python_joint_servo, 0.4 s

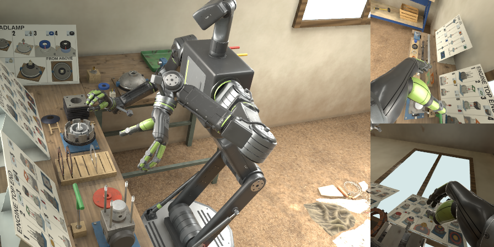R joints -11 39 -13 86 14 61 27, 435 -265 144, 83 56 -3, 3 1 100, 10, tips 15 34 124, 24 59 125, 6 60 125, -10 39 64, -21 39 59. L joints 121 69 -94 121 -118 108 -15, 474 388 431, 79 -3 -61, 19 -94 29, 96, tips 15 12 123, 21 -106 124, 4 -106 125, -13 -107 122, -28 -104 102. Torso joints 440. Base. Camera 808 1262 1186, -40 -72 -57, -91 40 14
right.servo_j([-0.185, 0.681, -0.232, 1.509, 0.243, 1.073, 0.471])
right.gripper.move(0.010)
right.move_thumb(0.015, 0.034, 0.124)
right.move_index(0.024, 0.059, 0.125)
right.move_middle(0.006, 0.060, 0.125)
right.move_ring(-0.010, 0.039, 0.064)
right.move_little(-0.021, 0.039, 0.059)
left.servo_j([2.110, 1.211, -1.641, 2.118, -2.063, 1.885, -0.261])
left.gripper.move(0.096)
left.move_thumb(0.015, 0.012, 0.123)
left.move_index(0.021, -0.106, 0.124)
left.move_middle(0.004, -0.106, 0.125)
left.move_ring(-0.013, -0.107, 0.122)
left.move_little(-0.028, -0.104, 0.102)
torso.move(0.440)
base.move(0.000, 0.000, 0.000)

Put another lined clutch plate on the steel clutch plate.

right.servo_j([-0.102, 0.704, -0.187, 1.730, 0.359, 0.602, 0.514])
right.gripper.move(0.012)
right.move_thumb(0.015, 0.033, 0.124)
right.move_index(0.024, 0.060, 0.125)
right.move_middle(0.006, 0.061, 0.125)
right.move_ring(-0.010, 0.040, 0.066)
right.move_little(-0.021, 0.039, 0.060)
